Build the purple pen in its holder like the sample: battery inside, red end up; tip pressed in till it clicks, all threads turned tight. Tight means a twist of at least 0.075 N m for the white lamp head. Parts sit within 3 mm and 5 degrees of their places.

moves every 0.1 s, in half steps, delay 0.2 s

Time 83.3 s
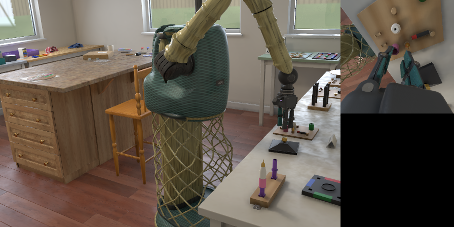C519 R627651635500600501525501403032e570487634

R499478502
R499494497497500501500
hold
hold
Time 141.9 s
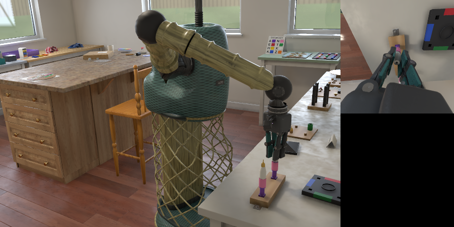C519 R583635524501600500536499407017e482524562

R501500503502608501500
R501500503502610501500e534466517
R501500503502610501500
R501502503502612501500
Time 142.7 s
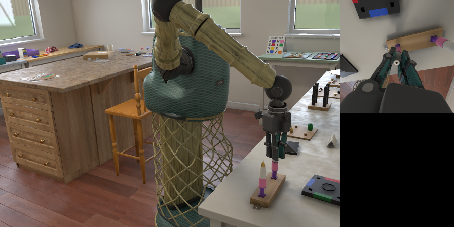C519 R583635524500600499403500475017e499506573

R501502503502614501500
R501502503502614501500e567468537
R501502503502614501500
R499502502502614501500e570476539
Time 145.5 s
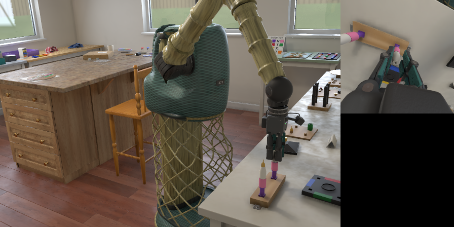C519 R583635524499600500530500596026e544492599

R500500500501390498500
R500500500498390499500e426510457
R500500500498390499500
R502498501500390500500
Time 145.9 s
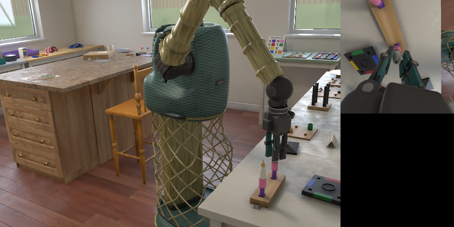C519 R583636524500600500448500585026e528493589

R502498501500392500500
R500498500501392498500e427530458
R500500500501390498500
R497500501500390500500e434538459
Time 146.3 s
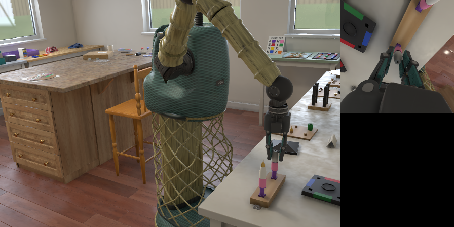C519 R583635524500600499401500517026e512498580

R501500503500390500500
R502500501500390500500
R500498500500390500500e447544468
R499500502500390500500
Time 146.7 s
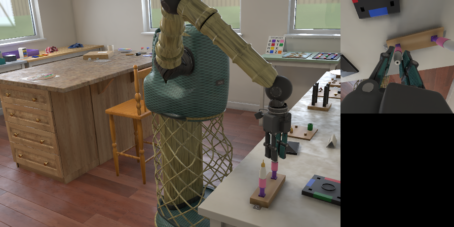C519 R583635524500600500416500446026e502504574

R500500500500390500500e454544472
R502500501500390500500
R501500503500390500500
R501500503500392500500e465540480
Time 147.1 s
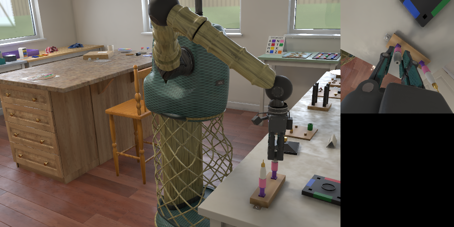C519 R583635524500600500496500400026e489516566

R500498500500394500500
R498500499500396500500
R499500502500396500500e472536485
R501498503501394498500
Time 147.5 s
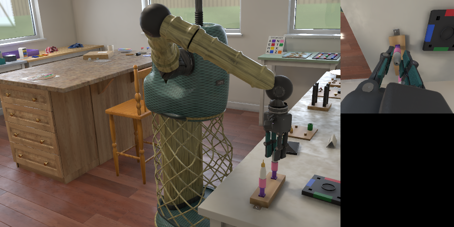C519 R583635524500600500571500430026e482523562

R500500500500394500500
R500500500500400500500e483528489
R501500503500410500500
R502500501500436500500
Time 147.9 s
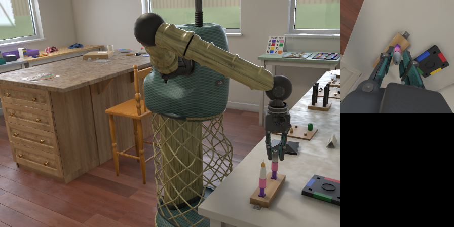C519 R583635524500600500600500502026e478531559

R500500500500472500500
hold
hold
R501498503500500500474
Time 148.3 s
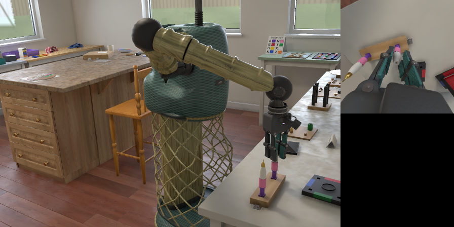C519 R583636524500600500592500540026e477533559

hold
hold
hold
R500500500500506500500
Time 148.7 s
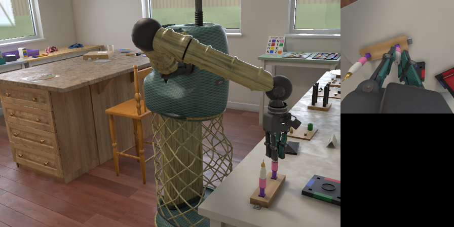C519 R583635524500600500592500540017e477532559

R502500501500536500500e504496502
R502500501500570500500
R503502504500590500500e529452517
R501502503500600500500
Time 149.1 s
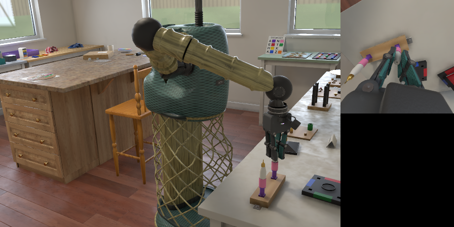C519 R583636524500600500598500521017e478531559

R501502503500604500500
R501502503500604500500
R502502501502606501500
R501502503502608501500e536466518
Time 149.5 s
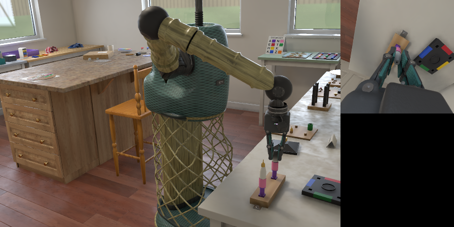C519 R583636524500600500585499447017e485520564

R501502503502608501500
R501502503502610501500
R501502503502610501500e546462524
R501502503504612502500
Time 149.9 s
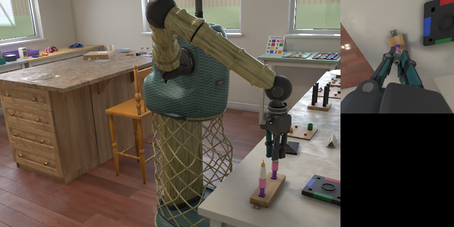C519 R583635524501600499519499402017e493511569

R501504503504614502500
R501504503502616501500e559464533
R502504505502616501500
R500504504502614501500
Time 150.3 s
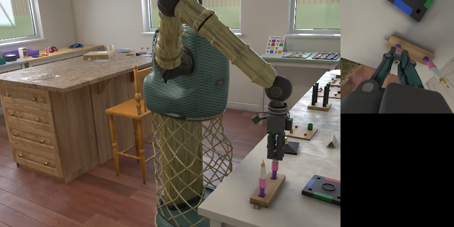C519 R583635524500600499437500422017e505502576

R501504503502614501500
R501504503502614501500e569478536
R501504503502614501500
R501504503502616501500
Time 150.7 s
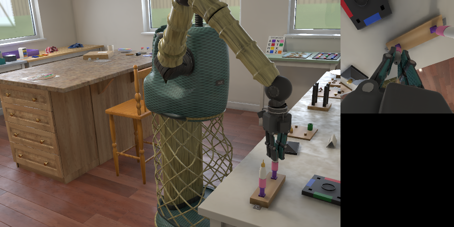C519 R583635524500600499400500500017e520495585

R501504503504616502500
R503506504504614502500e575496539
R500506504502614501500
R500506504502614501500
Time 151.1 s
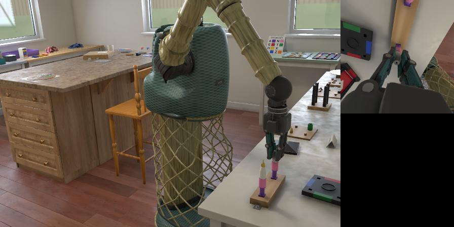C519 R583635524500600499436501577017e537492594

R500506504502614501500e576510540
R502506505504616502500
R502506505504610502500
R503506504502598501500
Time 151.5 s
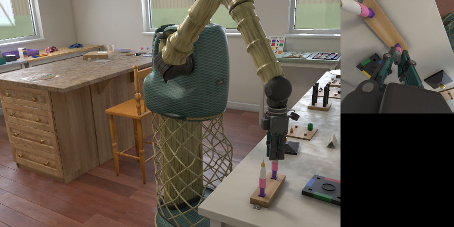C519 R583635524501600499519501598017e553493604

R503506504502574501500e546516524
R502506505502538501500
hold
hold
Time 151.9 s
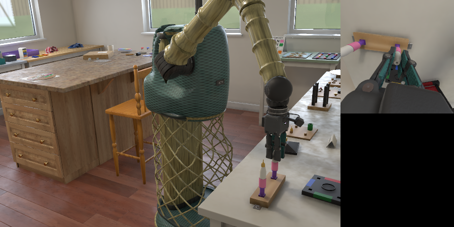C519 R583635524500600499573500569017e563496610

R502506505502514501500
R502506505502524501500
hold
hold
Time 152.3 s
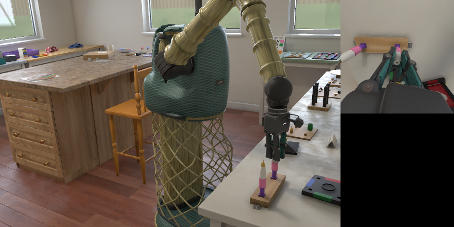C519 R583635524500600499578500563017e565496611

R500506504503504499513
hold
hold
R502498501500500500500
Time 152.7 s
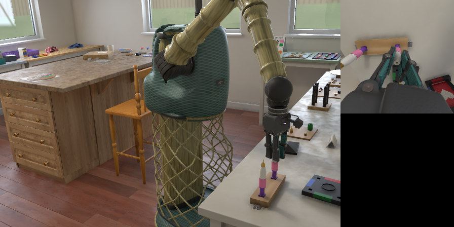C519 R583636524500600500581500559030e565497611

R502498501
hold
hold
hold
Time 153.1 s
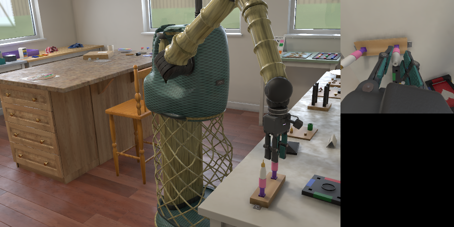C519 R583636524500600500581500559030e565497611

R499482502
R499462502
R502454505
R508456515500498500500
R519466537500492500500
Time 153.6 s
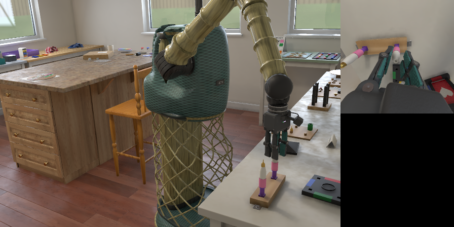C519 R583631524500600500581500559030e565494614

R530478563500486500500
R538488583500478500500
R542496592500470500500e502472553
R542502592502466501500e499474549
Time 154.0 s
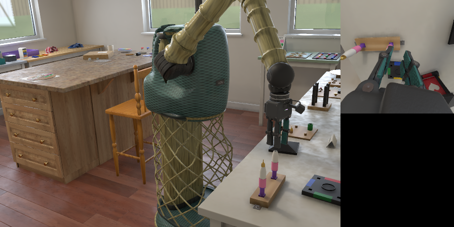C519 R588624534500600500576500565030e566487625

R542506592502466501500e501478546
R544510593500466500500e488476532
R544510593500466500500e478476520
R541510591503466499500
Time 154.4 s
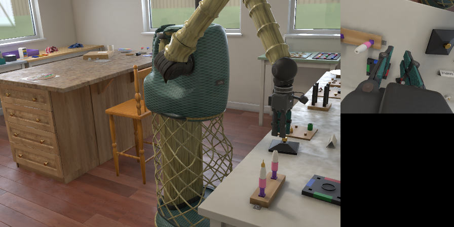C519 R597625555500600499557501582030e565482635

R541514591503466499500e487486516
R544516593501466498500e486486511
R544516593501466498500e496492516
R541516591502466501500e499494511
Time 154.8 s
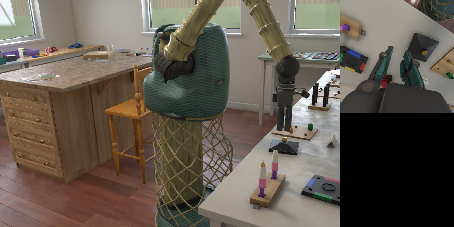C519 R607628576500600499533501594030e563478640

R542518592502464501500e496496503
R543520590501466498500e497500496
R542522589501466498500e503504499
R542522589503466499500e507506495
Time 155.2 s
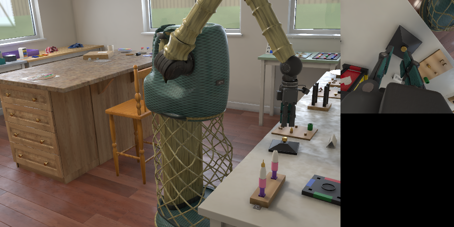C519 R617632596499600499507501600030e563477642

R543522590503466499500e511510492
R542524589500466500500e513514484
R540526588500468500500e513518475
R536528577503478499500e517522475
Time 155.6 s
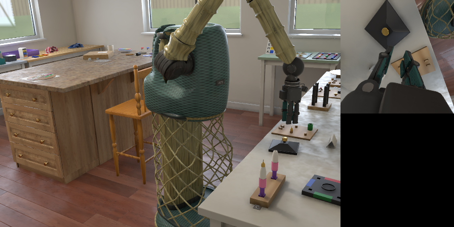C519 R626638616500600500481500598030e566480642

R530528563503486499500e519524481
R520524544e517520484
R512518524501498498500e513514489
R504510509e506508492
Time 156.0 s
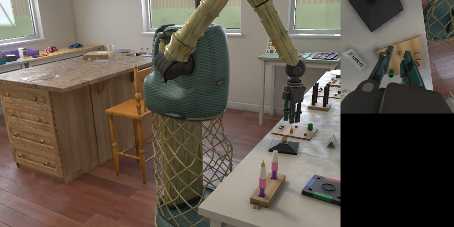C519 R634644632499600500465500594030e570485639

Re500502496
hold
R499498502
hold
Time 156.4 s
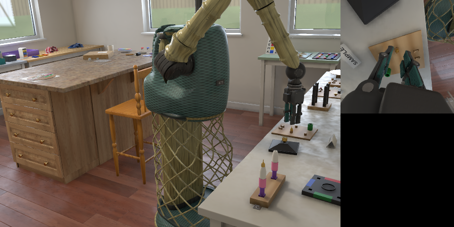C519 R634646634500600500465500594030e571485638

hold
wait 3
R501500498
hold
hold
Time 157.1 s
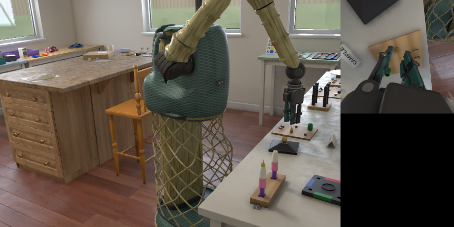C519 R634645634500600500465500594030e571485638

hold
R499510497500488500494
R500522496500480500500
R501536498500486500500
R500542500e527526491
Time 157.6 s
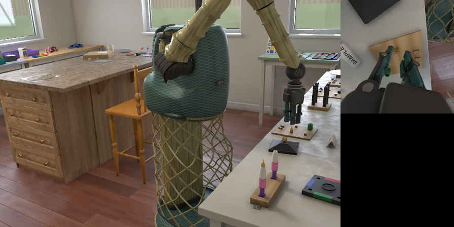C519 R634647634500600500460500591024e572487636

R499532502e519522490
R500520500e510514489
Re504508493
hold
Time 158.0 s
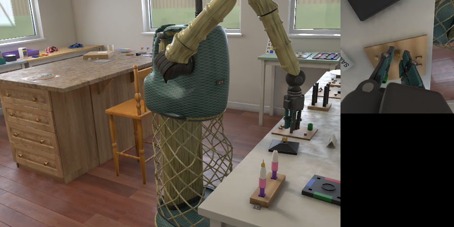C519 R635655633500600500456500590024e576492633

R499500502
hold
hold
hold
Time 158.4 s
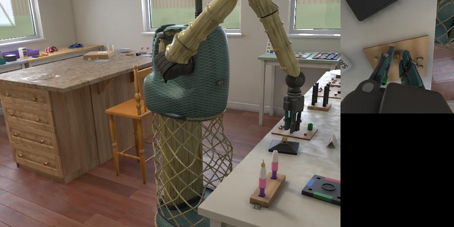C519 R635655633500600500456500590024e576492633

R500500500500500500476
hold
hold
hold
hold
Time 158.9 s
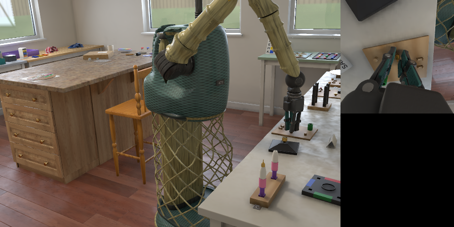C519 R635655633500600500456500590005e576492633

hold
R500488500
R500470500
R492452489
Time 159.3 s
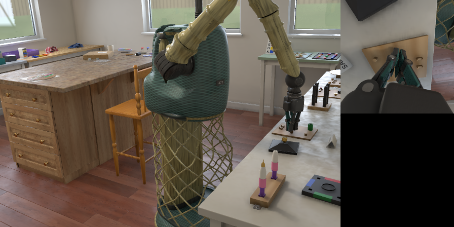C519 R635655633500600500456500590003e576492633

R481440468500502500500e445464480
R470438444500508500500e433464465
R461446423500512500500e429470459
R457454414500512500500e433474461
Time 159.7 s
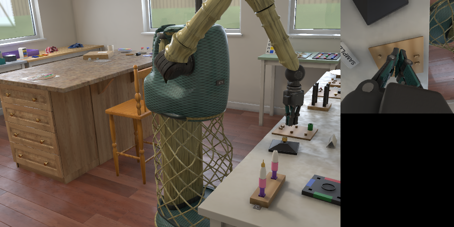C519 R632644629500600500457500590003e565484630

R455462413499512502500e447476481
R453468413499514502500e453480487
R452470410499514502500e448486475
R451472407499512502500e446490465
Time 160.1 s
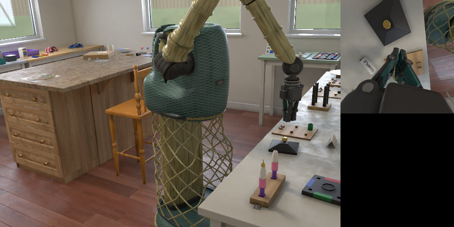C519 R622634610500600500466500594003e551479623

R451476407500512500500e447494463
R451478407500514500500e450496467
R451480407497514501500e451500468
R451482407497514501500e452502466
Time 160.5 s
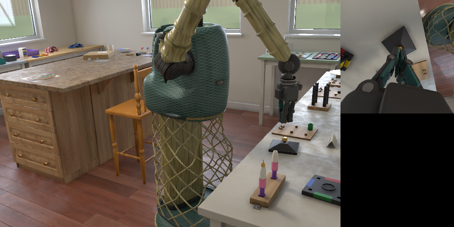C519 R611628589500600501476499597003e538477614

R451482407499514502500e456504468
R451484407499514502500e458506469
R451486407500512500500e458508469
R451486407498512499500e460510468
